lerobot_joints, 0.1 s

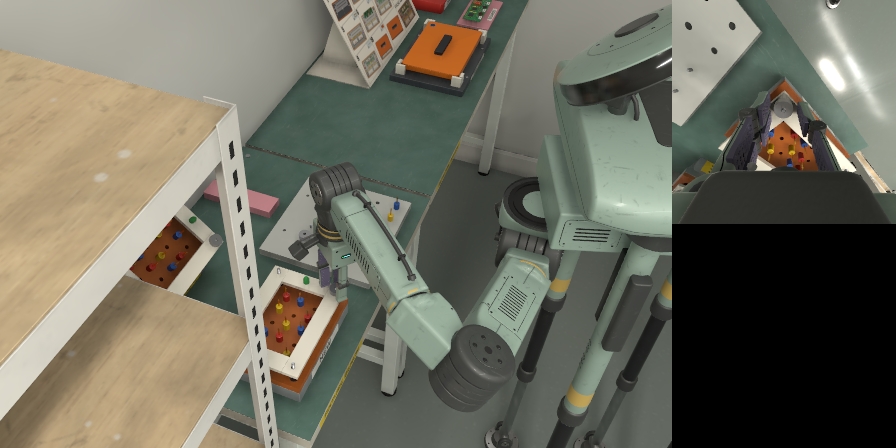R joints -73 101 69 127 -112 -99 92, 574 42 78, 0 0 -100, -49 87 0, 34. Torso joints 568. Base. Camera 501 899 1094, 6 -71 -71, -100 -8 0
{"j1.pos": -72.8, "j2.pos": 101.3, "j3.pos": 68.7, "j4.pos": 127.2, "j5.pos": -112.0, "j6.pos": -99.5, "j7.pos": 92.0, "grip.pos": 28, "t1.pos": 568.1, "forward.pos": 0.0, "left.pos": 0.0, "turn_left.pos": 0.0}

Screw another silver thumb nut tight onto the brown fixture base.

{"j1.pos": -72.6, "j2.pos": 101.5, "j3.pos": 68.4, "j4.pos": 126.8, "j5.pos": -112.3, "j6.pos": -99.7, "j7.pos": 92.1, "grip.pos": 28, "t1.pos": 568.1, "forward.pos": 0.0, "left.pos": 0.0, "turn_left.pos": 0.0}
